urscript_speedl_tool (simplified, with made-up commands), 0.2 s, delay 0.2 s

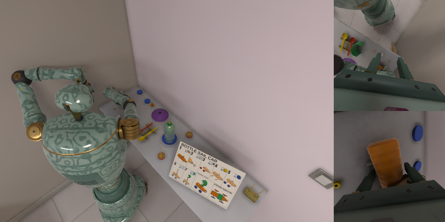R -368 1188 1118, 46 83 31, 67 -55 49, 81. L -521 884 852, 0 100 0, -88 0 47, 46. Base. Camera 1230, 0 76 65, 100 0 0

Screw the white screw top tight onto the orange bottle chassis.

right: speedl(in_tool([0.000, -0.004, 0.000, 0.00, 0.00, 0.00]), a=5)
right: rq_move(82)
left: speedl(in_tool([0.000, 0.000, 0.000, 0.00, 0.00, 0.00]), a=5)
left: rq_move(149)
set_base([0.000, 0.000, 0.00])
